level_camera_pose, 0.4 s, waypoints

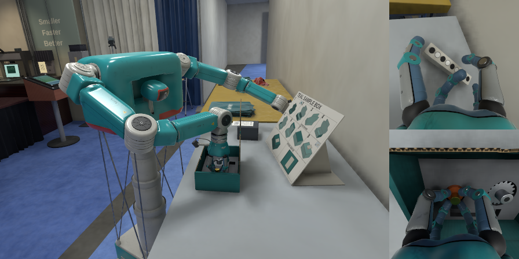R 67 474 843, -4 100 1, 82 3 57, 21, tips 0 -17 123, 20 0 124, 0 17 123, -15 0 123. L 590 475 1356, 71 65 25, 63 -76 18, 0, tips 0 28 123, 72 0 123, 0 16 95, -70 0 123. Base. Camera 1319, -2 34 94, 100 5 0
R517619461496600501582503557021t500500500i500500500m500500500r500500500 L648619589571565525563424518000t500500500i500500500m500500500r500500500 B500500500

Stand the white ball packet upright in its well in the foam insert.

R515604461496600501582503557045t500488500i511500499m500512500r486500500 L648624589571565525563424518001t500495496i505500499m500503489r494500498
